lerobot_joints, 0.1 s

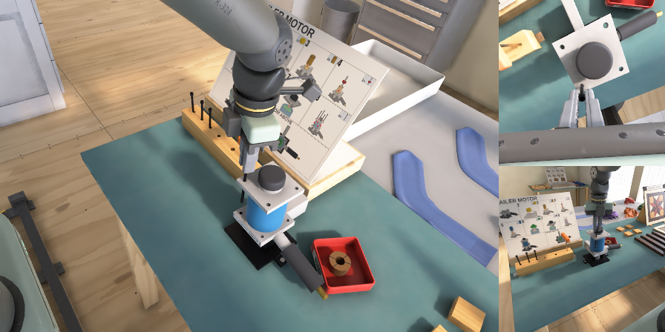R joints 25 22 27 111 -13 51 29, 501 -21 1041, -1 0 -100, -35 -94 0, 9. Torso joints 574. Camera 200 -342 1474, 49 51 -71, 78 -62 9
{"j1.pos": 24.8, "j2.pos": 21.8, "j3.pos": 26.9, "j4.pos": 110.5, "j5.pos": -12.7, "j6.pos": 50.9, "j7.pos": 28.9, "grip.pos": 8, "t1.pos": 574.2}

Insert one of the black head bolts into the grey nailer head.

{"j1.pos": 23.9, "j2.pos": 23.9, "j3.pos": 25.9, "j4.pos": 112.0, "j5.pos": -14.1, "j6.pos": 47.5, "j7.pos": 30.1, "grip.pos": 0, "t1.pos": 574.2}
